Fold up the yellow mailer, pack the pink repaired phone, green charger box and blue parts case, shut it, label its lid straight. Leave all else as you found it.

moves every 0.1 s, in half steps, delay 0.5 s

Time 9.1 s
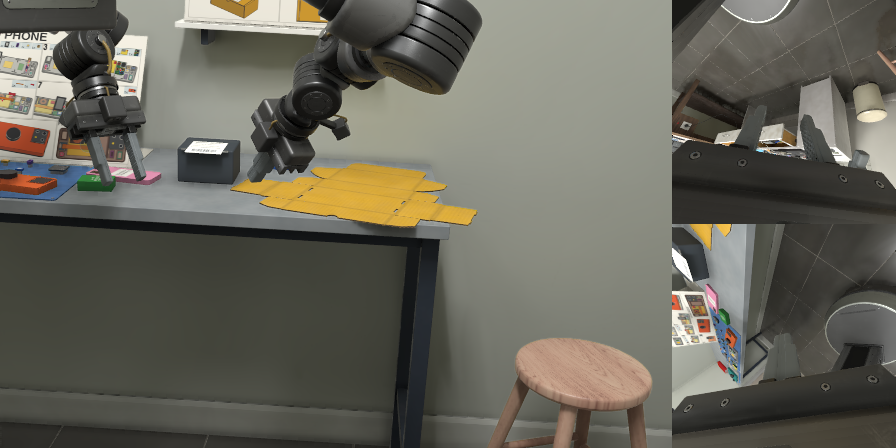C518 R474586575457576548544564437000e527520490 L425587563537582455577500563046e369526651

R498498501 L500500500 B500500415
B500500417
B500500422
B500500425
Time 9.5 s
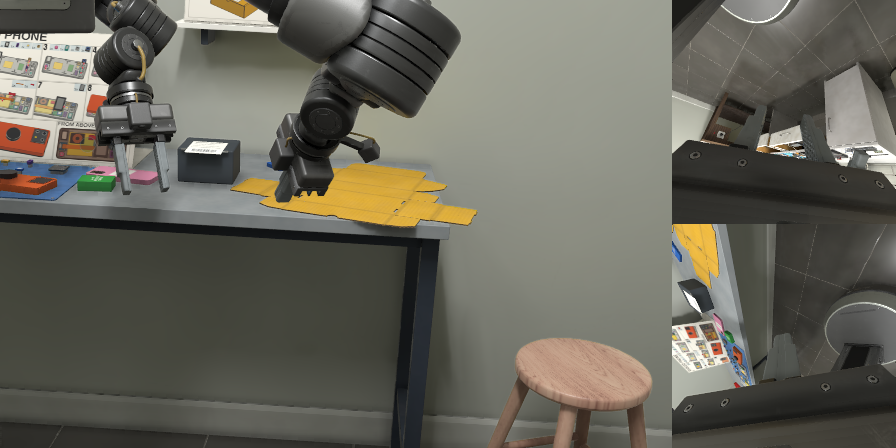C518 R486586550471576557527564428000e515519454 L436587550524582448591500542046e403526650

B500500429
B500500435
B500500441
B500500447
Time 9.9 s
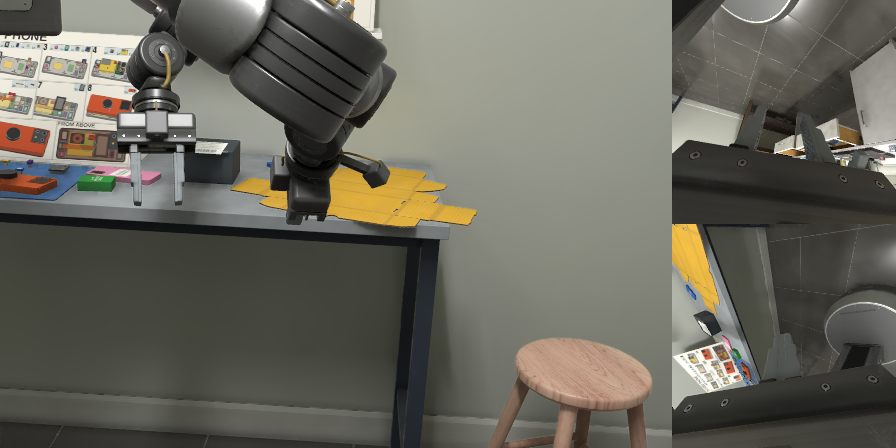C518 R491586524485576563509564424000e496519423 L443587536511582444598500519046e435526640

R500500503 B500500454
B500500461
B500500468
L500500503 B500500476
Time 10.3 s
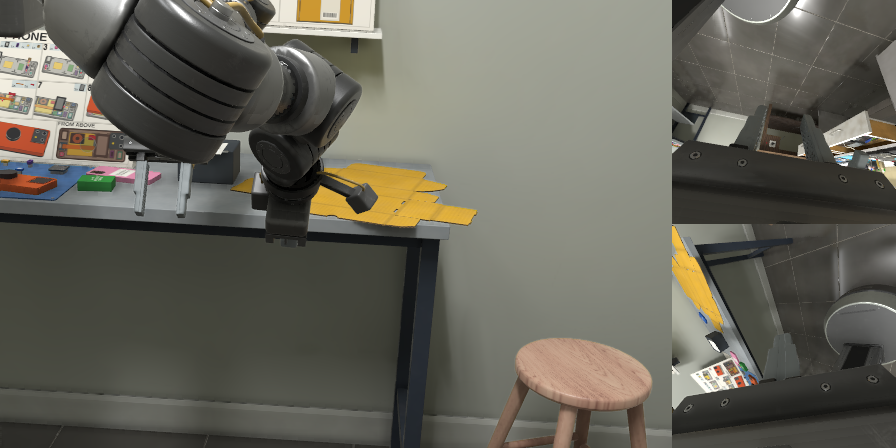C518 R490586500500576565492564424000e470519398 L445587522498582443600500497046e464526623

B500500485
R500500503500498500500 B500500493
B501500501
B505500508
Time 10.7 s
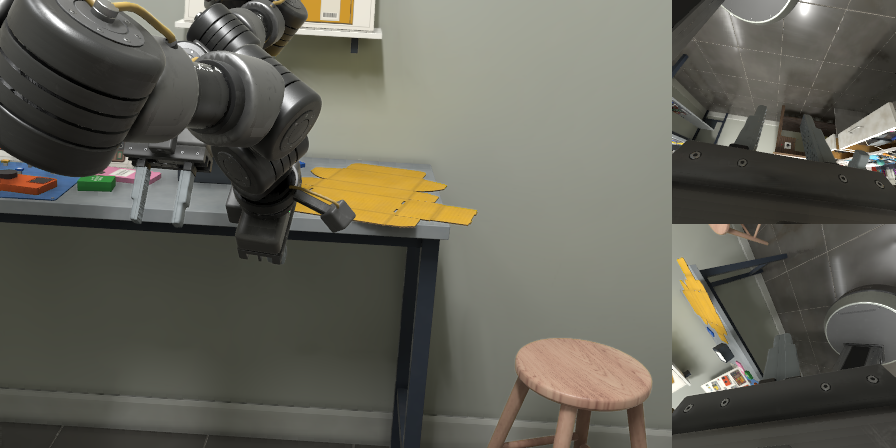C518 R487586487507576564483564425000e455520388 L446587515491582443599500485046e476526613

B510500517
B514500525
R506502501 L504500502 B519501533
B523501540
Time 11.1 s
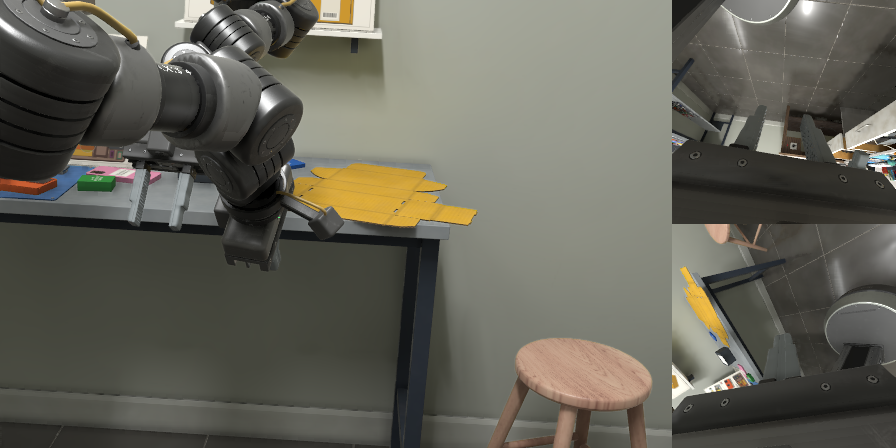C518 R486586484509576564481564426000e452520386 L446587513490582443598500482046e479526610

R502500503 B527501546
R501500504 B530501552
B534502559
B538502566
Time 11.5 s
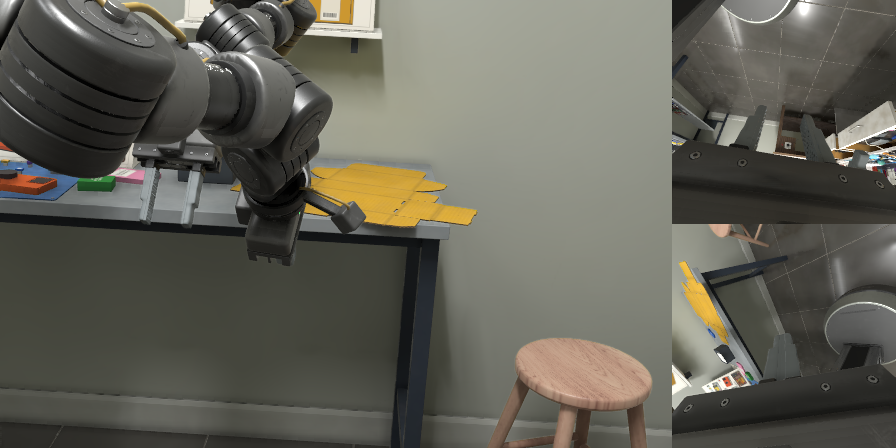C518 R492586489505576564485564425000e460520389 L450587516493582443599500487046e478526614

B541503569
B544503574
B546503579
L500500503 B548504581
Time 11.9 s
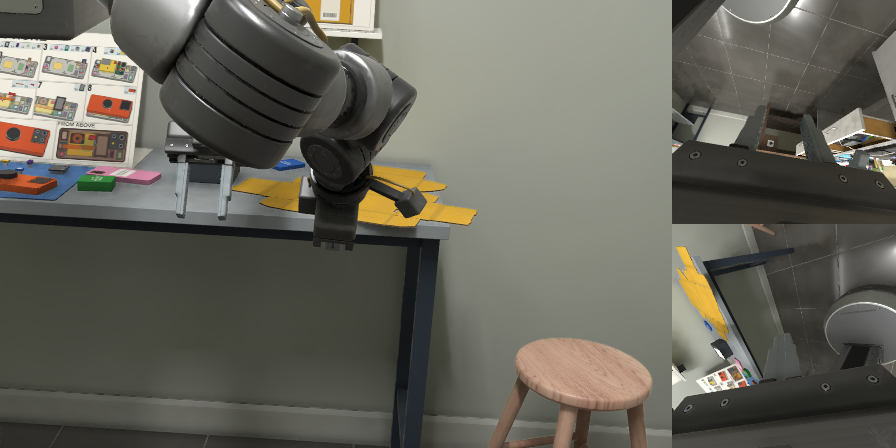C518 R506586506496576564496564424000e487520401 L461586526501582443600500501046e476526626

B549504585
B550504585
B550504584
B552504588
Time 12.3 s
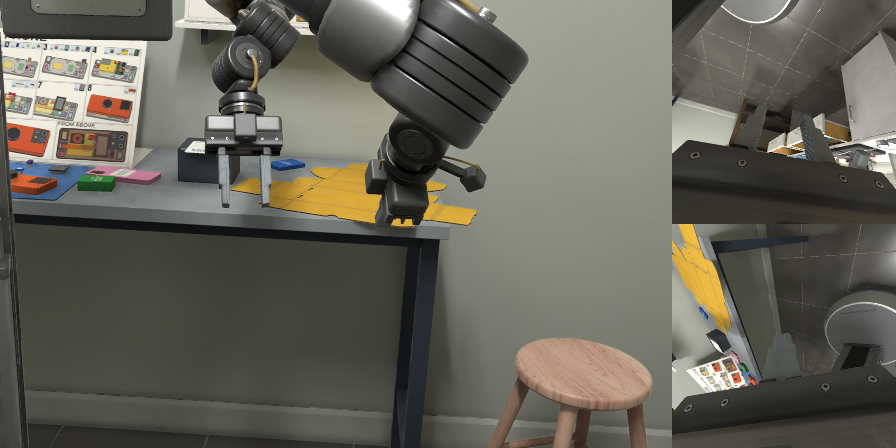C518 R523586532483576562512564424000e525520425 L475587543513582444598500522046e468526643

B551504587
B550504586
B549504585
B548504582
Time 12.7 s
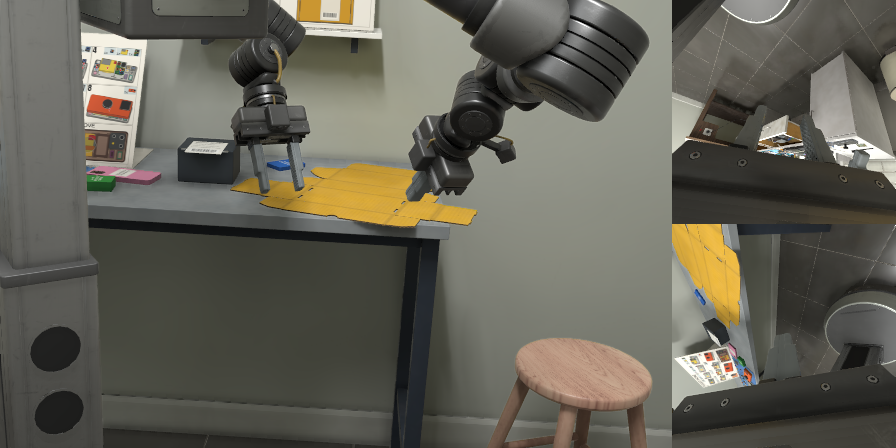C518 R536586568468576556530564429000e563520463 L486587566526582449589500545046e455526662

B546504577
B543504572
B540503567
B538503563
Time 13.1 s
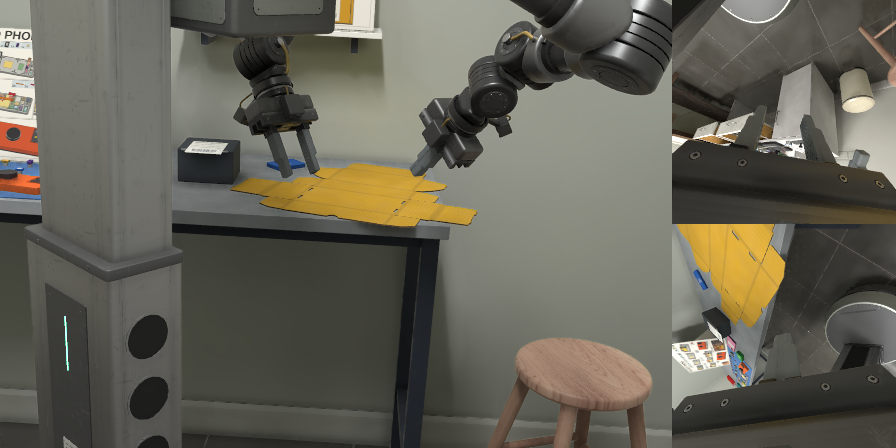C518 R539586606455576546546564439000e591520512 L491587592538582457575500566046e438526677

B534503557
L499500498 B530503552
B526502543
B522502535
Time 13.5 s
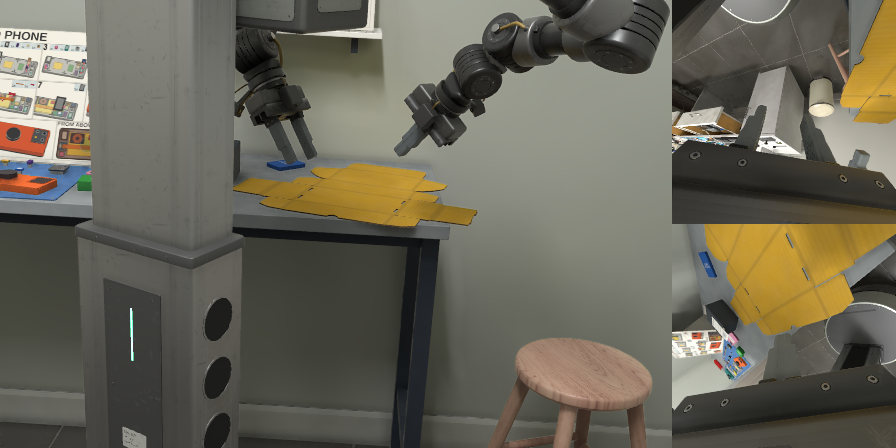C518 R533586640446576535559564451000e606520561 L490587616547582466559500581046e418526687

R502498496 B518502529
B514501523
B509501515
B504501508
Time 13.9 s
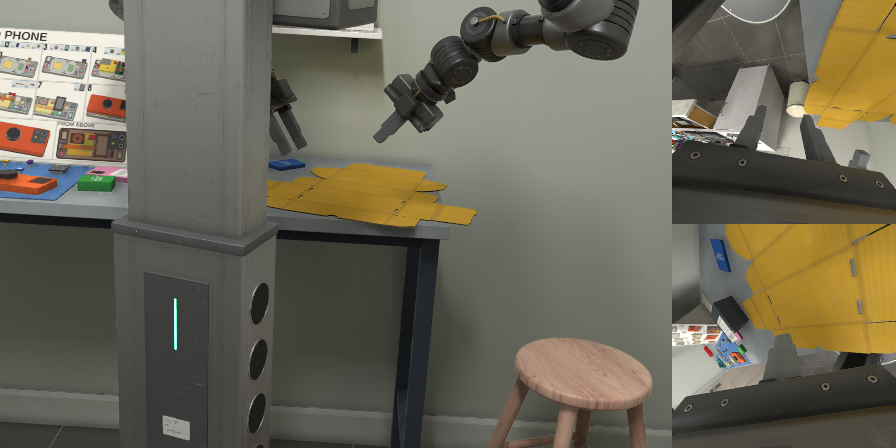C518 R524586664441576525566564462000e609520601 L486587633552582475544500590046e403526691

hold
L502498496
hold
R500500500
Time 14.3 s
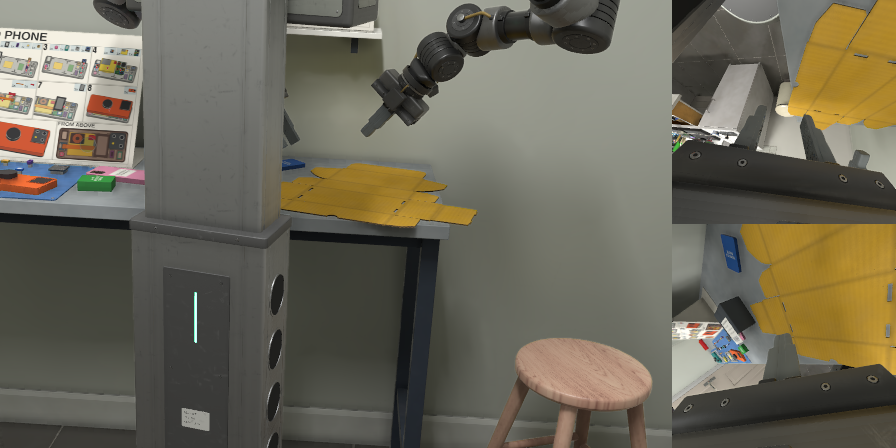C518 R519586675439576521569564467000e608520621 L483587641554582479537500593046e394526692

hold
hold
L499500498
hold
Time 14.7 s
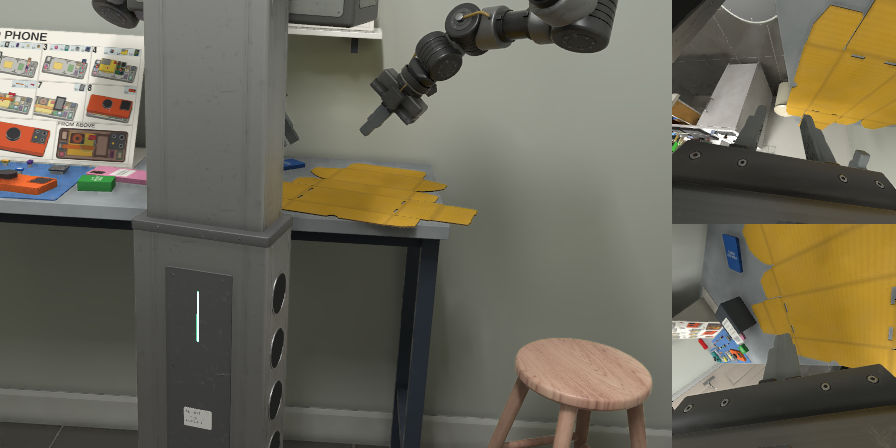C518 R519586676439576521569564467000e608520623 L483586641554582479537500593046e394526693

hold
hold
R500522500 L506510495506500495500 B500500500
R500546497 L514522489517502490500
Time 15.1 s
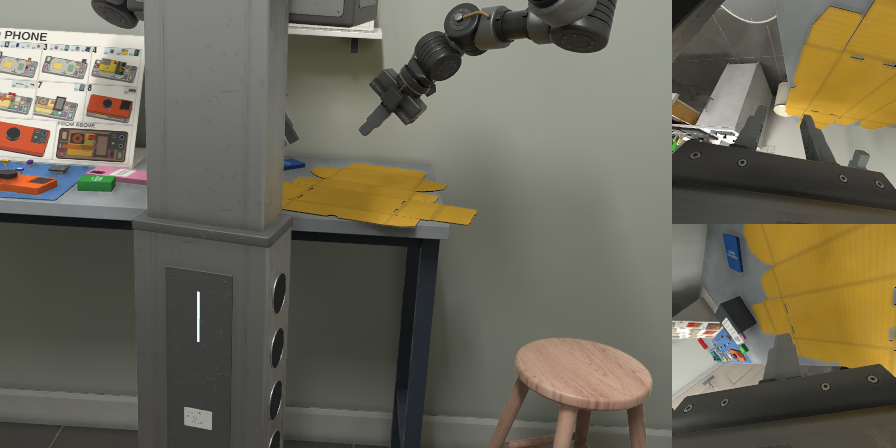C518 R518586676439576520569564468000e608520624 L483587642554582479536500593046e393526692

R498566494 L523536481527502483500
R498568497 L531544477533502478500
R498568497 L531548475537502475500
R499562496 L528548477538502477500e439602358
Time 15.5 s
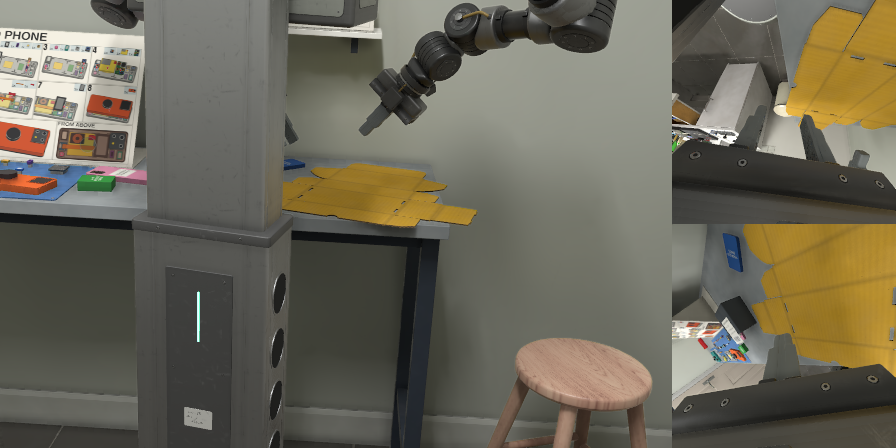C518 R519586676439576520569564468000e608520624 L483587642554582480536499593046e393526692

R499560496 L524548479536502478500
R499564496 L529548479539502476500
R500564497 L531554477541502475500
R500552497 L530558480544500475500
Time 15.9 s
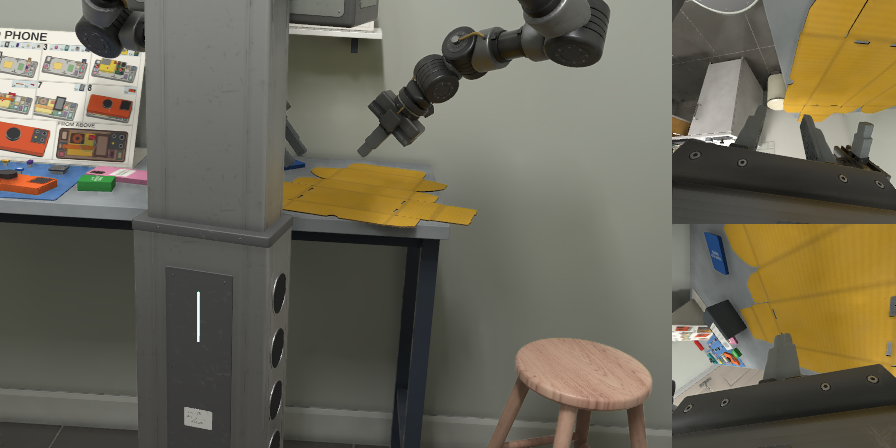C518 R518599676439576520569564468000e606525622 L488594638563577492537479591046e388540681

R499536498 L525558487538500477500
R501526502 L518556497527502483500
R500520500 L512552509517502490500
R500512500 L508546514508502494500
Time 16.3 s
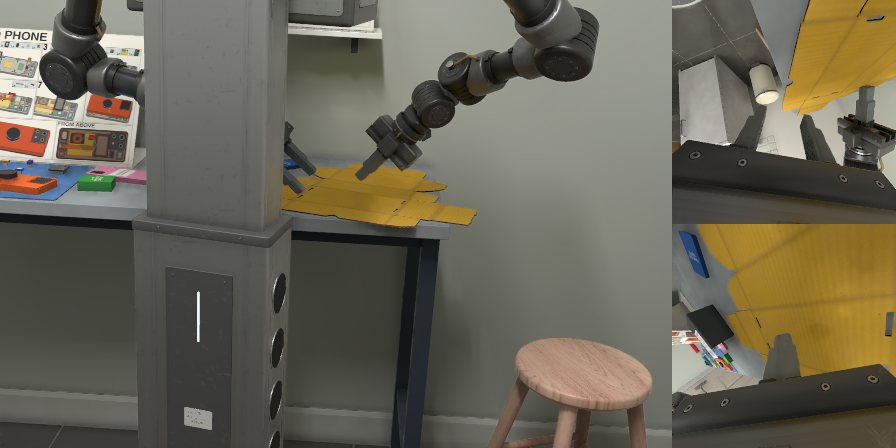C518 R518611675439576520569564468000e602531621 L493603633575566508534452581046e379557655

L505536514505500496500
R500506500499500498500 L502520509
hold
hold
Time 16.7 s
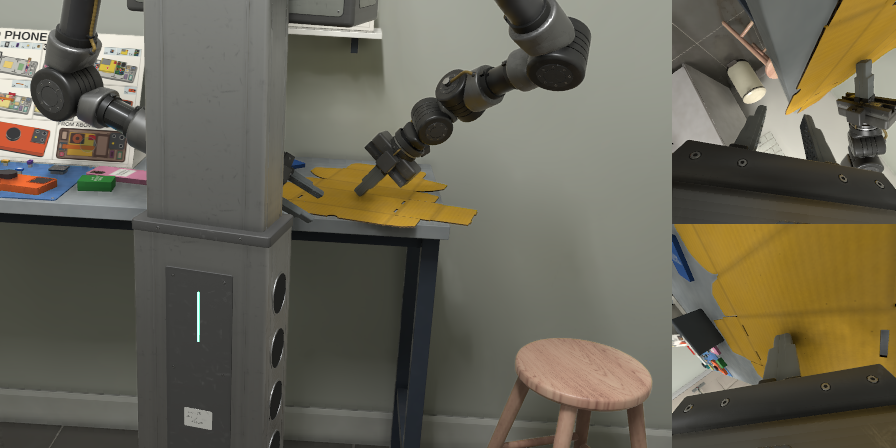C518 R518618675439576520569564468000e599535620 L497615631583553520527432568046e381565638

R497510490
R493514478
R490514460
R487514445
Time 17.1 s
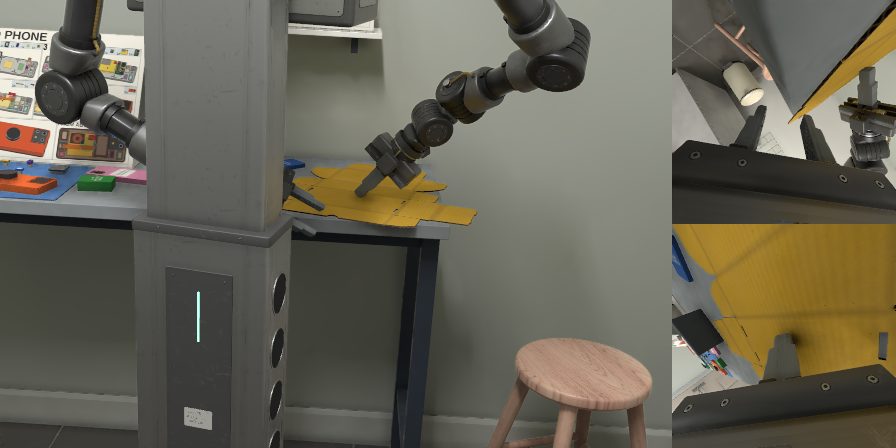C518 R518619675439576520569564468000e598536620 L498621632584550521525429566046e383566636

R485516436
R486516434
R486516438
R488518444
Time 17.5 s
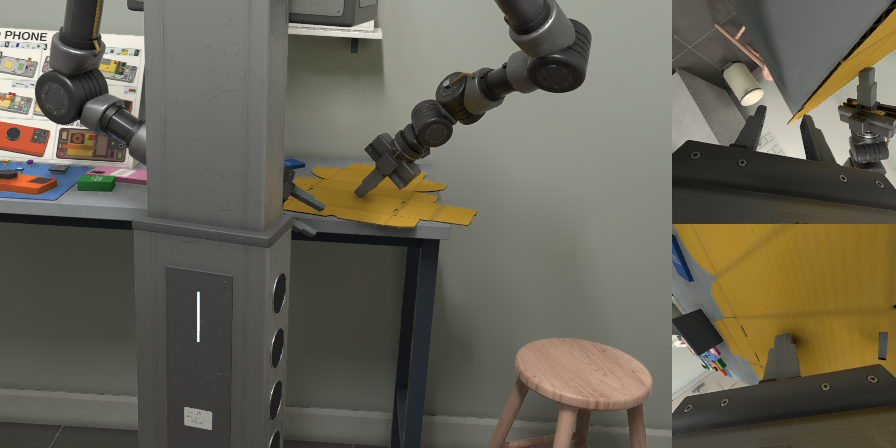C518 R518619674439576522569565468000e599536620 L498621633584550521525429566046e383566636

R492516459
R494516472
hold
hold
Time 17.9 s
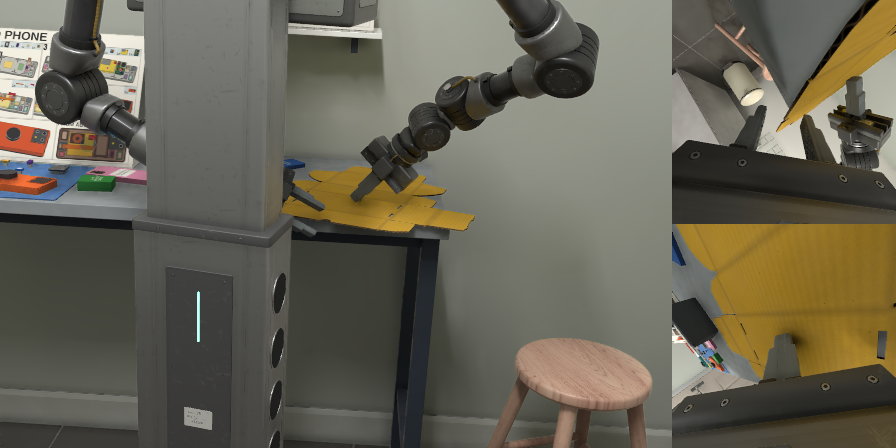C518 R516618665439576523569565468000e601537614 L498621632584550521525429566046e383566636

hold
L498482511497502502500
L499466523494504505500e489484543
L501452534489502508500e491478559
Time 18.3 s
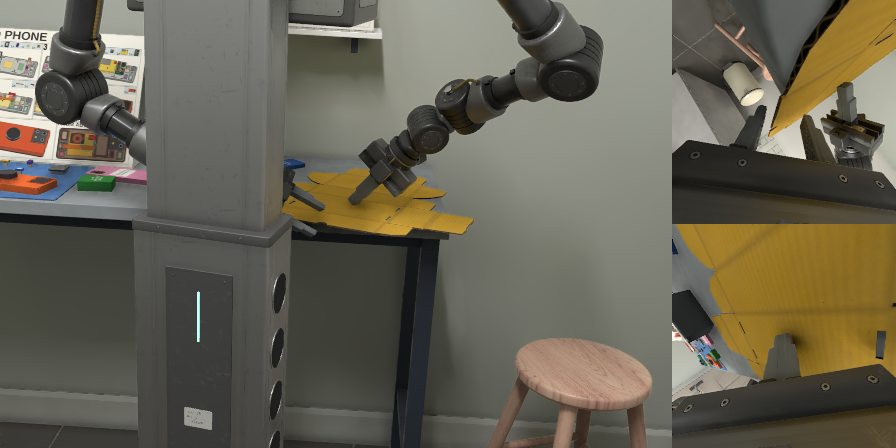C518 R515619661439576523569565468000e602538611 L498621632584550521525429566046e383566636

L505450541482498513500
L514452549474494519500
L519460553468492524500
L521470554463490527500
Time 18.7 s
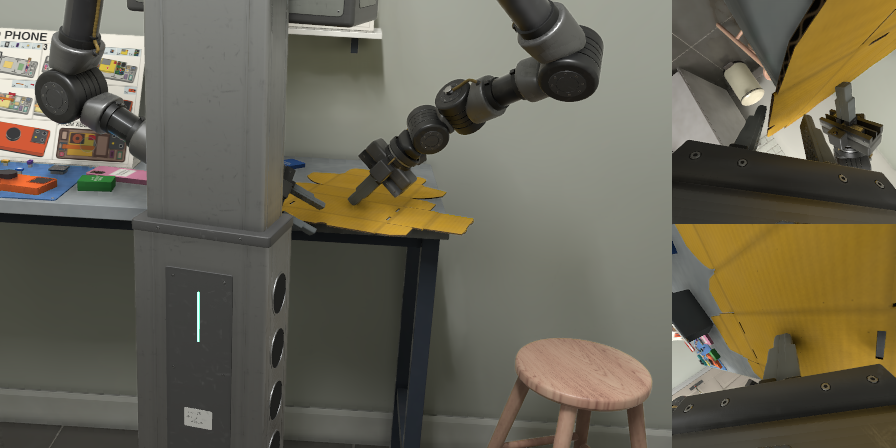C518 R515619661439576522569565468000e602538611 L498619634584551520527430567046e383566637

L519482553460490530500
L521492554458492534500
L521500559458492534500
L519510558462492533500
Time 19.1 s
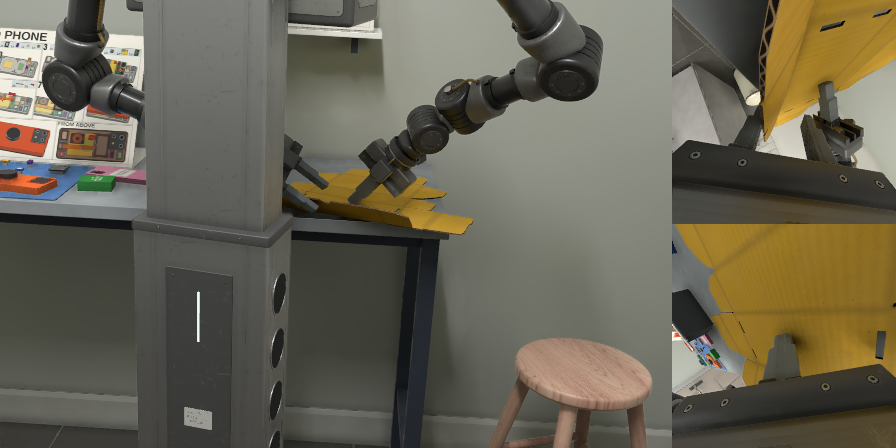C518 R515619661439576522569565468000e602538611 L499610640577562513532443576047e382562648

L517518552467494527500
L513522545477496519500
L510524537485496514500
L506518525493498508500
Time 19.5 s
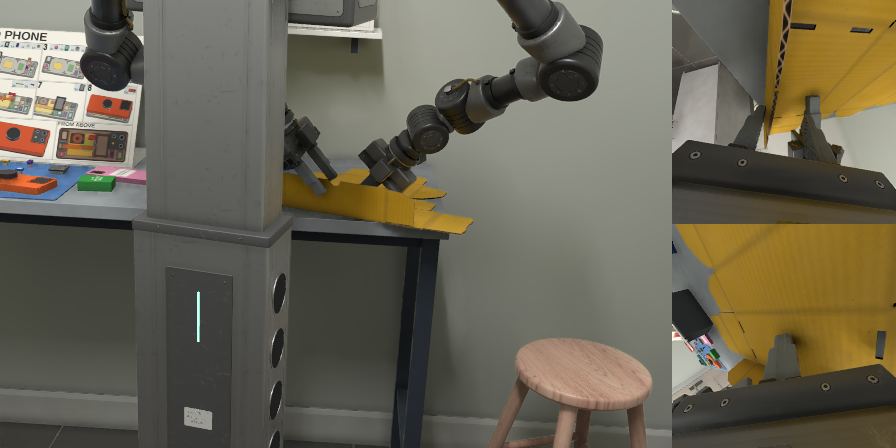C518 R515619661439576522569565468000e602538611 L503607649562578499536473589047e394554667

L503510518
L497498500
L488486477e487500500
L466488448503498500500e468510491
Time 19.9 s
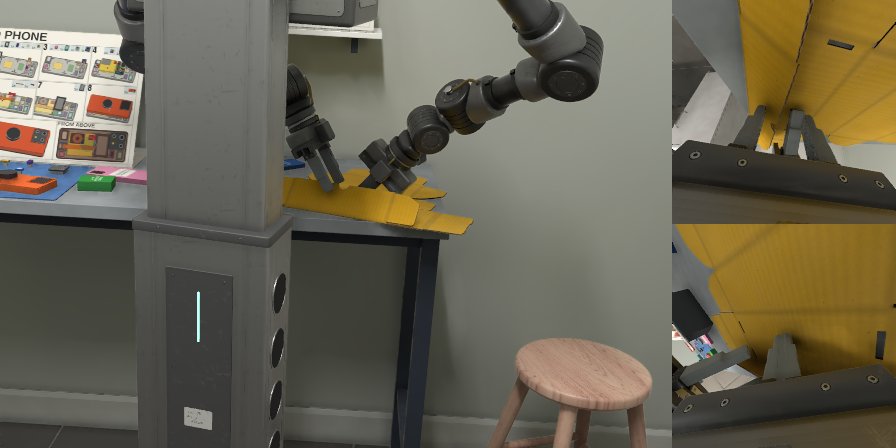C518 R515619660439576522569565468000e602538611 L506611657549586484536497593048e409547678

L444500427e451520477
L435514443e439522475
L442516476
L464512502
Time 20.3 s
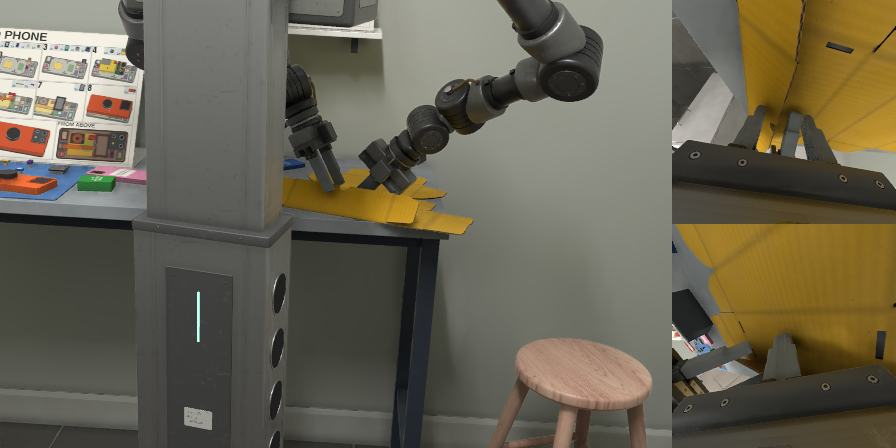C518 R515619660439576522569565468000e602538611 L506611657547586481536501593046e412546678

hold
hold
hold
R512494493496500498540e511486504 L500500500500500500460
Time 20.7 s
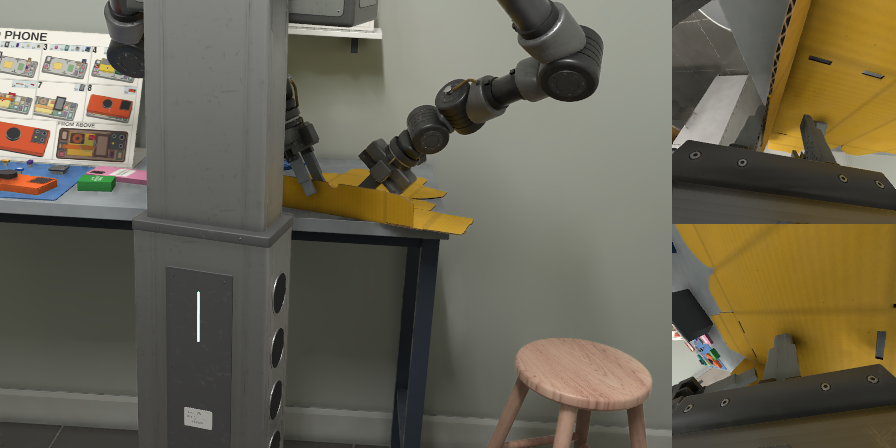C518 R515619660439576522569565468000e602538611 L496611647547587483535500594046e404548676

R532472499496502501540 L500500500500500500460
R564448510496504511540 L500500500500500500460
R590434518498502524528 L502500499500500500462
R605444517498498541500
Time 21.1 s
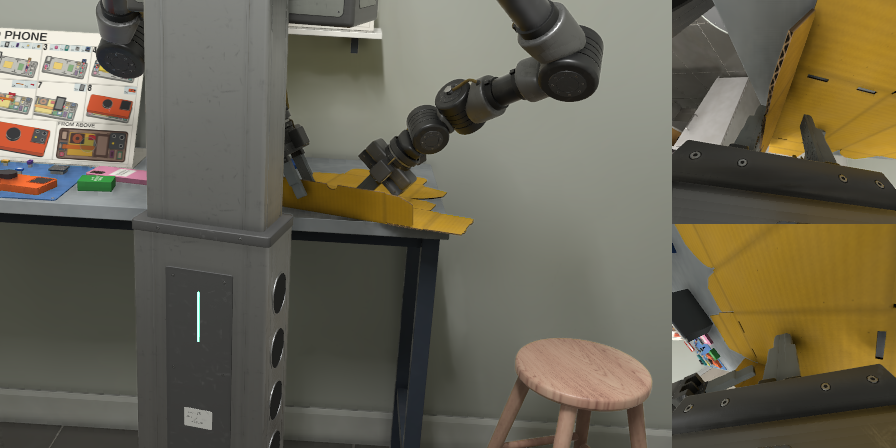C518 R515619660439576522569565468000e602538611 L493612648547587482535500594046e399548675

R608462515499494553500
R611470512500492560500
R614472513500492560500 L498498501
R611472512500492560500 L497476502496502495500
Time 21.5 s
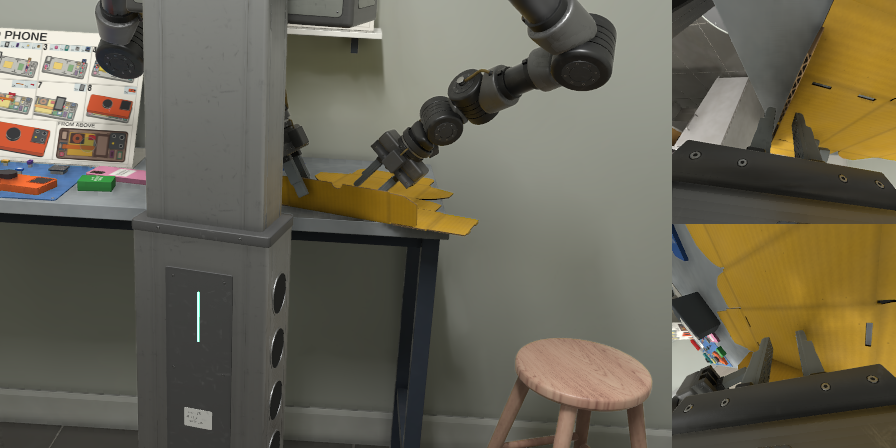C518 R522612661436573522565567466039e606533609 L492612648547587482535500594016e399549675

R606474511500492557500 L497450502496504491500
R584476510500494547500 L495420504494506485500
R560482507499496533500 L492406503493506480500
R531490502500496517500 L492410503493506480500
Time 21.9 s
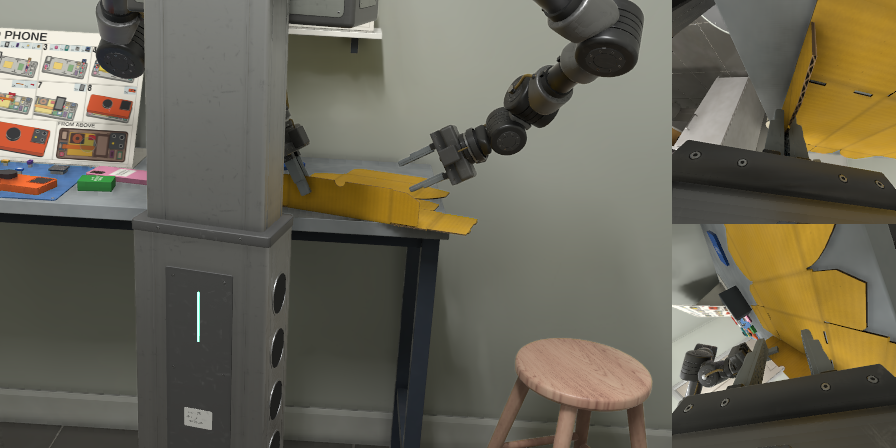C518 R544604663414547519540586468045e614526603 L493612647547587483535500594003e399549675

R508496501500498507500 L494428499494506485500
R480500503 L497456500496504491500
R456506505
R438508507
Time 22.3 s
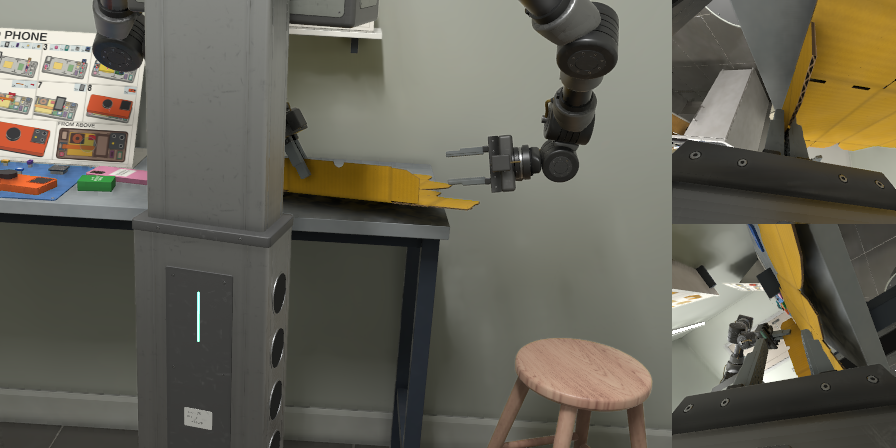C518 R563599665402515515510595469045e608528613 L492601648552583479537500593003e396546678

R427508509
R423506510
R423506510
R430508507
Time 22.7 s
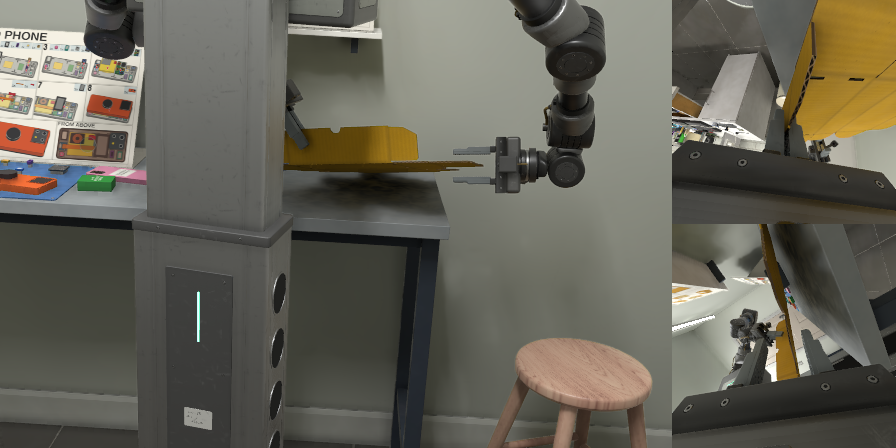C518 R564598666401509514505595470045e604531618 L491588648558577474540500592003e391541681

R443506507
R466504505
R487500502
hold
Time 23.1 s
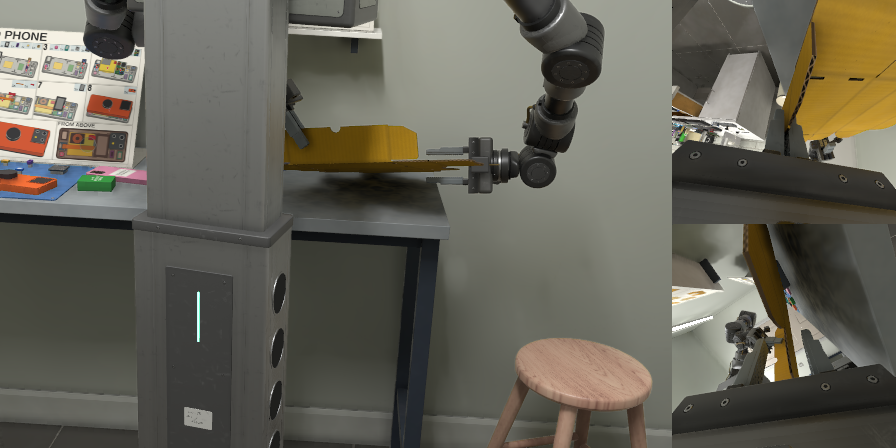C518 R550600668401509514505595470045e603533616 L491588648559577474540500592003e390541681

hold
hold
R499500498500500500460
R499500498500500500460
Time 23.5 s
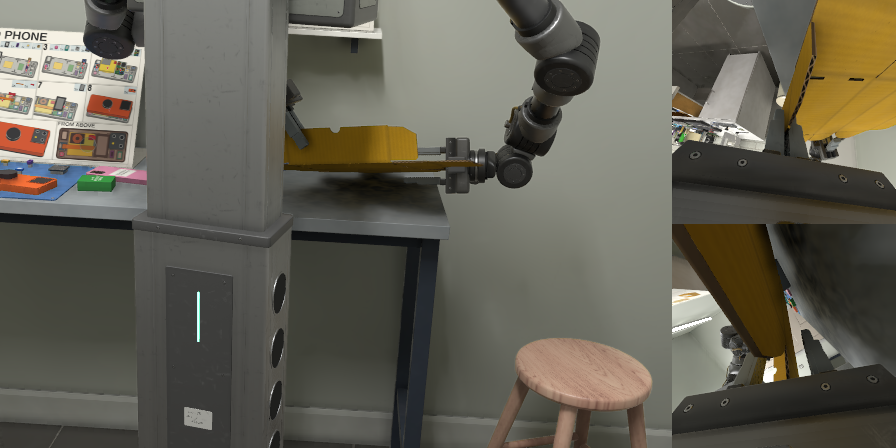C518 R540601669401510514505595470045e601537615 L491588648558577474540500592003e390541681

R500500500500500500460
R500502500500500500467
hold
R497500500
hold
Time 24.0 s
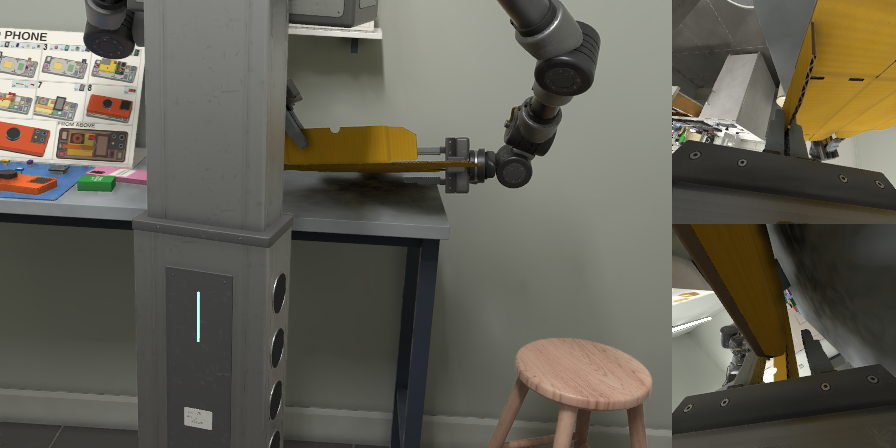C518 R540601669401510514505595470040e601536615 L491588648558577474540500592003e390540681

hold
hold
hold
R498500501506500498500 L504502499
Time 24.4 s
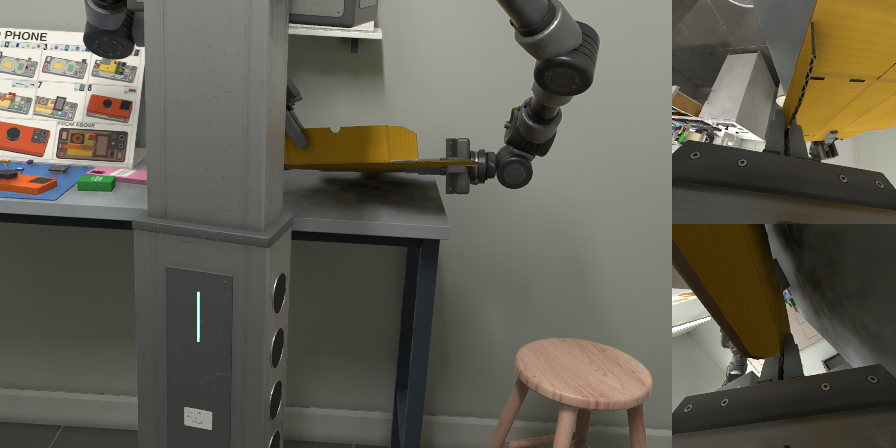C518 R540601669401510514505595470003e601537615 L491588648558577474540500592003e390541681

R499500506518496494500 L508508501500498500500
R501500512533492491500 L513512500501496502500
R502500516545488487500 L517518502502494503500
R504502515554486485500 L520520503502494503500
R504502512557486483500 L520520503502494503500
R503504510558486484500 L520520503502494503500
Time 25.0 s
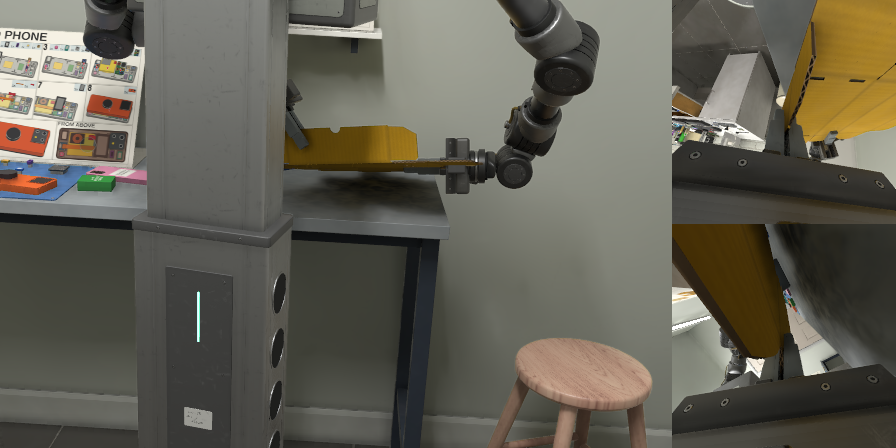C518 R540601669401510514506596472003e601536615 L491589648558577474540500592003e390541681

R503504508558486484500 L521520502502492503500
R502504506560486483500 L520522503501492502500
R501504504560486483500 L520520503501492502500
R501506502561488485500 L520520503501492502500
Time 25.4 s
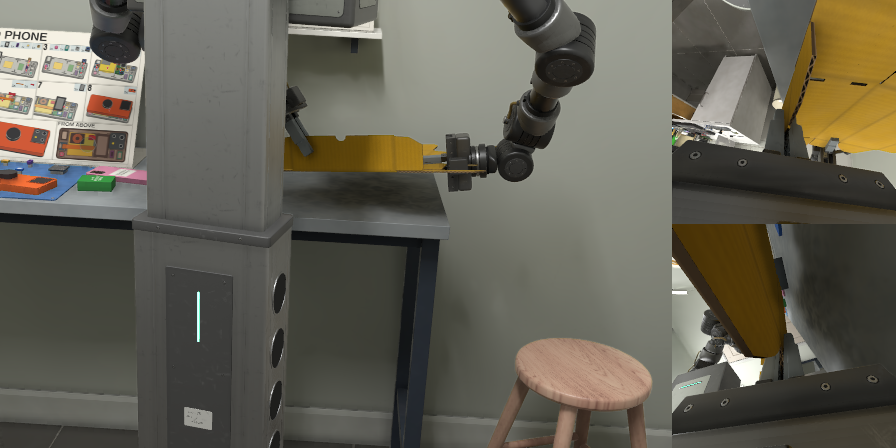C518 R542601672402515509515599502003e601533620 L493592649557579477537501593003e394542680

R503506500559488486500 L520520503502492503500
R503508498559488486500 L522520503502492503500e525506497
R503508498559488489500 L521520504502492503500
R502512496559490489500 L521520504502494503500
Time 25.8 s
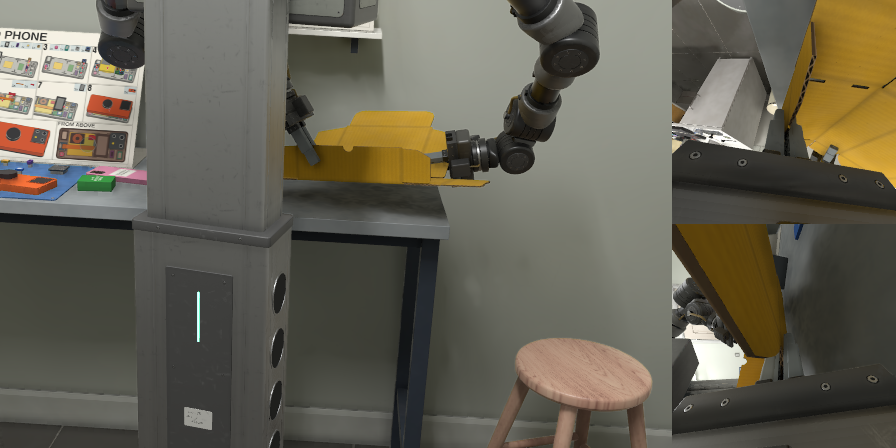C518 R543601674403522508523589540003e603529622 L497597649555581480533501595003e398545679

R504514495559490489500 L520522503502494503500
R504516495559490489500 L522524503502492503500
R505520494558488491500 L524526502502490503500
R508524497557488493500 L525528504502490503500
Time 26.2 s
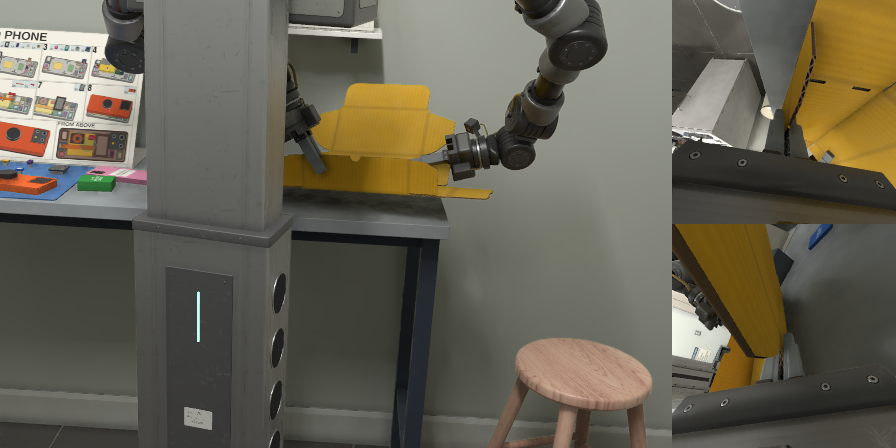C518 R543602674404527510526564572003e605526622 L500601649553583484528501596003e402546678

R510528500548490494500 L526530505502490503500
R508524501535492497500 L524526505502492503500
R503516500519494498500 L514516502
L507504500501498502500
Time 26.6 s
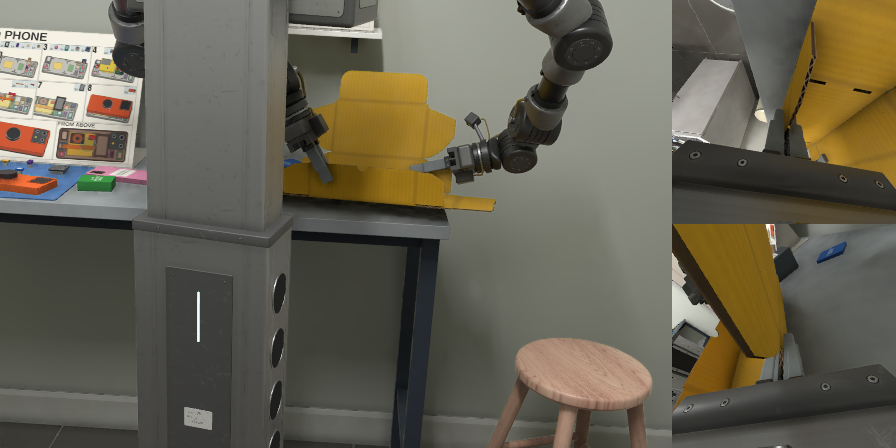C518 R545605674405529514523530593003e606526620 L503606650551585487523501597003e406548676

hold
R497504500502500499500
hold
hold
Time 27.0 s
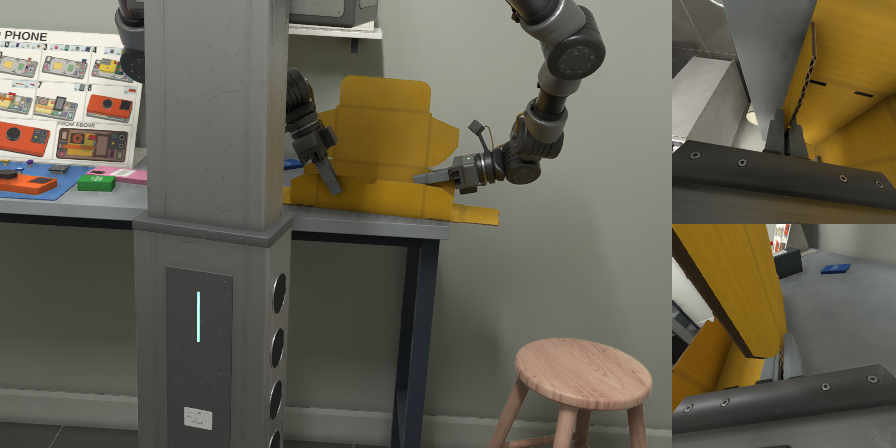C518 R547609674405527516517502598003e603530620 L508612650550586491517500598003e411551673

L504502502501500502525
hold
hold
hold
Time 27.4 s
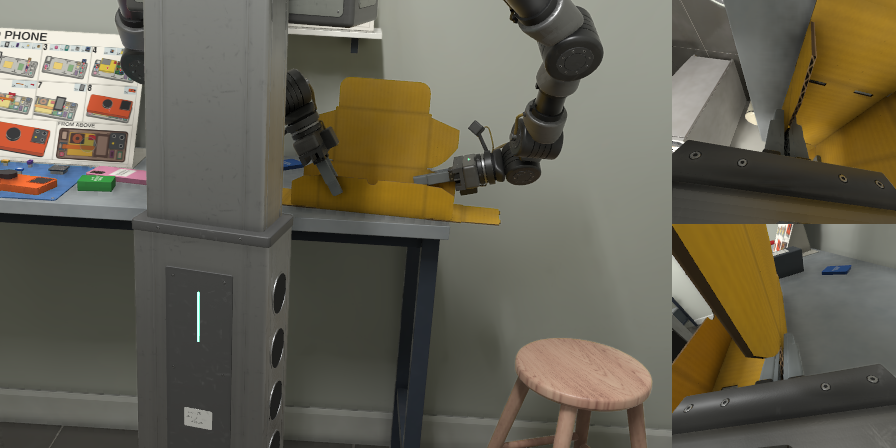C518 R547609674405527516516500599003e603531621 L508612650550586491517500599003e411551673

L498500501
hold
L497500502
L478502504499500498500
L456506508499500496500
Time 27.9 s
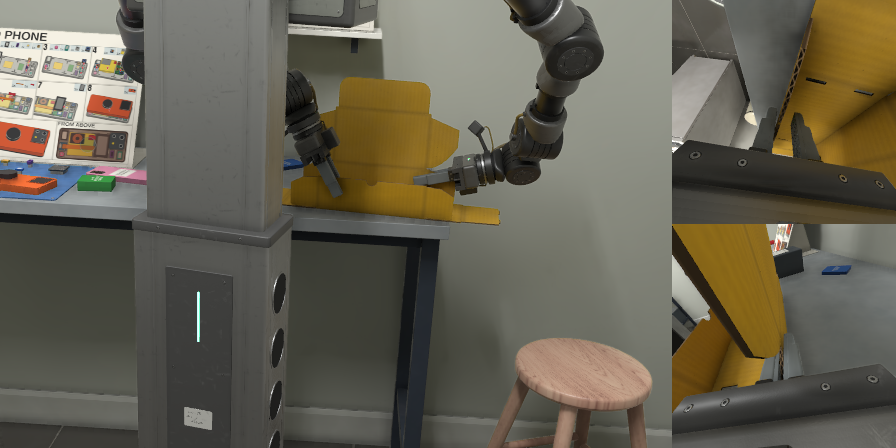C518 R547609674405527516517500599003e603531621 L508612650549587492517500599028e412551673

L430512510500500493500
L415514513500500490500
L422512523512500489500
L441506539525500487500
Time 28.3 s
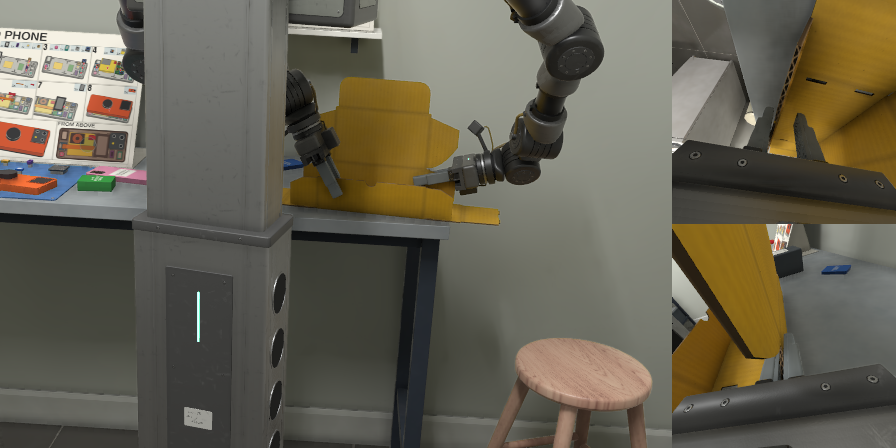C518 R547609674405528516517500599003e603531621 L508612650549587492517500599028e412551673

L474498549527500490500e443494487
L502492556521500492500e484490505
L530486550516500495500
L545484537515500496500
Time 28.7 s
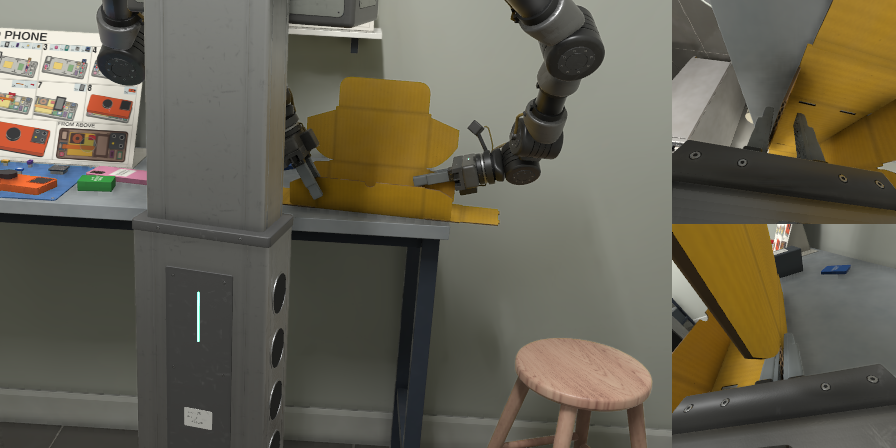C518 R547609674405528516517500599003e603530621 L497614652553585492517499599028e397551671

L554482515520500497500
L555480497526500495500
L552484476526500495500
L545490467520498497500
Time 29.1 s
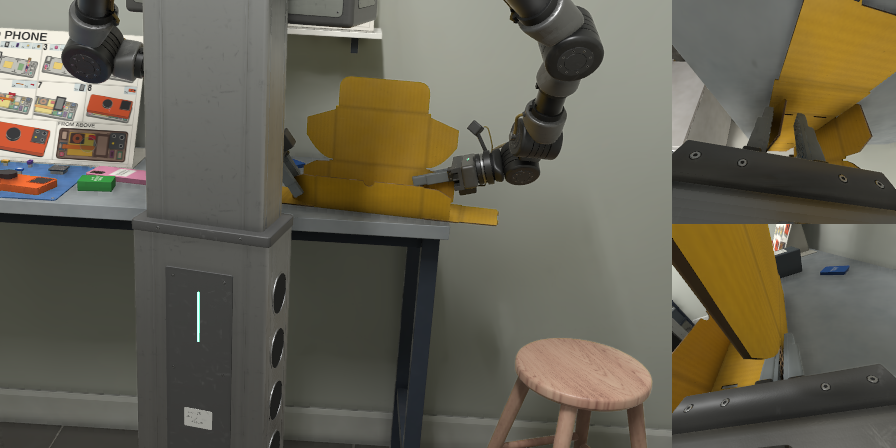C518 R546609674405528517518500598003e603531620 L490614661559581504516483597029e385550669

L534498462513498498500
L526504461509500498500
L515506474
L506502488500500500500
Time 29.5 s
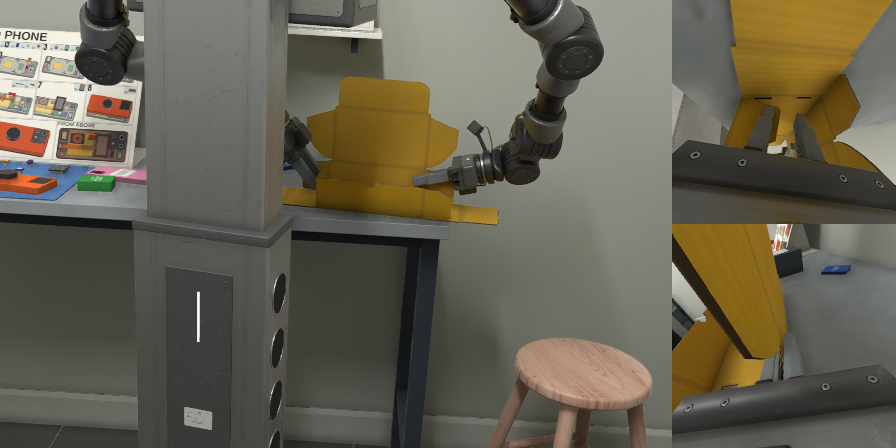C518 R546609674405528516517500599003e603531621 L499610665561578514516470594028e391552669

L498490504486500498500
L491476512472500496500e486480525
L483460520456502495500e486456558
L473450525443502497500e489440576
